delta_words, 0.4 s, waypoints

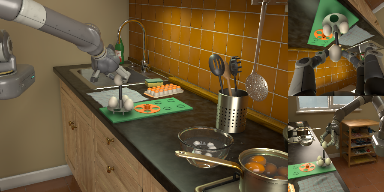R -107 337 1303, 31 69 66, -85 -11 51, 37, tips 0 -33 176, 30 102 174, 0 28 178, -30 103 174. Base. Camera 514, 0 30 95, 100 -1 0

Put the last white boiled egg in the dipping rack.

R left 9 down 70 near 4 tipnear 2 ccw 12 tipright 5 close 15t500508498i500507496m500489497r500506496 B500500500
